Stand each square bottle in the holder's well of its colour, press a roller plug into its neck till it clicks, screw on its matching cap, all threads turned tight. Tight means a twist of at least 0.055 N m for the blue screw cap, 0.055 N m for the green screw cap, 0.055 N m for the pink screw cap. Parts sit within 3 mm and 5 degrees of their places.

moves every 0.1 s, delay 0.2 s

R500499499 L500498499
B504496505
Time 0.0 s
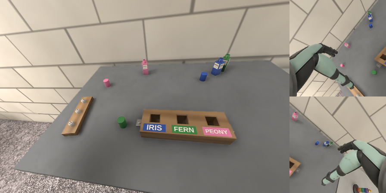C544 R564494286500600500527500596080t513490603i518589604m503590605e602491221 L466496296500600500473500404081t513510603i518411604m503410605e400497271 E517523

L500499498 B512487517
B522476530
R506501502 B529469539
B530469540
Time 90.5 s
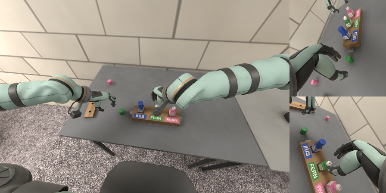C552 R519594313500600501454499589034t512516605i520562605m505563605e603534286 L459608319500600499424500435039t512486604i520435605m505435605e375553273 E508545

R547495480500475500500 L517520508501491501500
R548496480499474499500 L509511504501495500500
R547496480499474499500
R546495481499475500500
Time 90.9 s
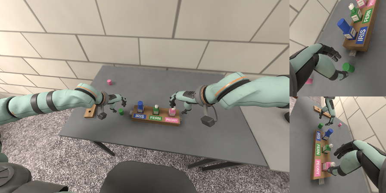C552 R539593305500600501424500565034t512516605i520562605m505563605e624533262 L467617323500600500434500425039t512486604i520435605m505435605e381567281 E508545

R547495482499475500500
R547495482500475500500
R547495481500475500500
R547495481499474500500
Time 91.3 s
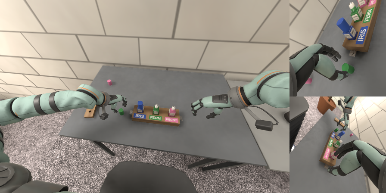C552 R559591297500600501405499532034t512516605i520562605m505563605e632531240 L467617323500600500434500425039t512486604i520435605m505435605e382567281 E508545

R544495481499475499500
R538495484500479499500
R529496488500483500500
R516498493499490500500
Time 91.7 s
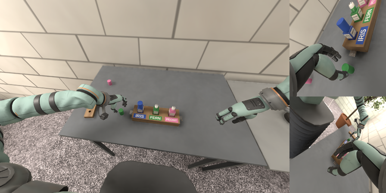C552 R578589289499600501400500497034t512516605i520562605m505563605e633529229 L467617323500600500434500425039t512486604i520435605m505435605e381567281 E508545

R505499497
hold
hold
hold
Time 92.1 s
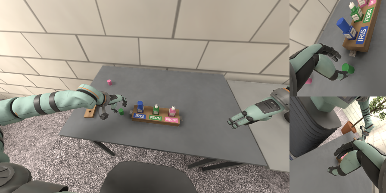C552 R582589288499600501401499489034t512516605i520562605m505563605e633529228 L467617323500600500434500425039t512486604i520435605m505435605e381567281 E508545

hold
R499499499 L499499499
R498499499 L498499500
hold
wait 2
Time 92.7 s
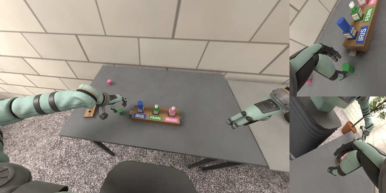C552 R582589288499600500401499489034t512516605i520562605m505563605e633529228 L467617324500600500434500425039t512486604i520435605m505435605e381567281 E508545

L499506499
L499514499t500497500i500503500m500502500
L499514499t501496500i500501500m500501500
L499511499t501492499i500504499m500503499
L500507499t500496500i500504500m500504500
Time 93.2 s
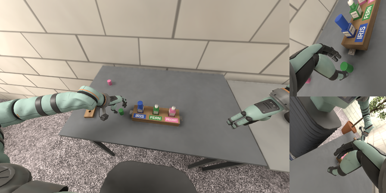C552 R582589288499600500401499489034t512516605i520562605m505563605e633529228 L466621324500600500434500425039t512486604i520435605m505435605e381569281 E508545

L500503499t500497500i500504500m500509500
Lt500498501i500503501m500504501
Li500504500m500504500
Lt500497500i500504500m500503500
